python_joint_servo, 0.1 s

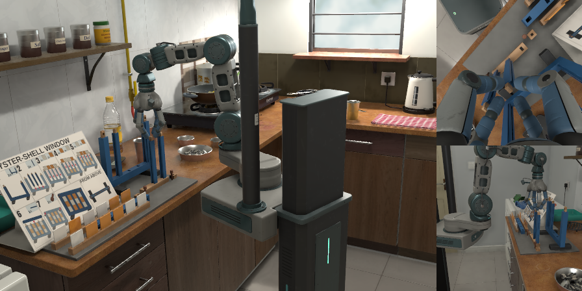R joints 11 -43 0 106 1 73 12, 497 140 1052, 1 0 -100, 94 34 1, 29, tips 0 -24 157, 24 0 157, 0 24 158, -24 0 157. Torso joints 587. Base. Camera -1015 1099 1548, 73 -62 -30, -66 -75 -4
arm.servo_j([0.186, -0.749, 0.006, 1.853, 0.011, 1.278, 0.203])
arm.gripper.move(0.029)
arm.move_thumb(0.000, -0.024, 0.157)
arm.move_index(0.024, 0.000, 0.157)
arm.move_middle(0.000, 0.024, 0.158)
arm.move_ring(-0.024, 0.000, 0.157)
torso.move(0.587)
base.move(0.000, 0.000, 0.000)

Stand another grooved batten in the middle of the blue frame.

arm.servo_j([0.190, -0.752, 0.020, 1.886, 0.007, 1.236, 0.207])
base.move(0.000, 0.000, 0.001)
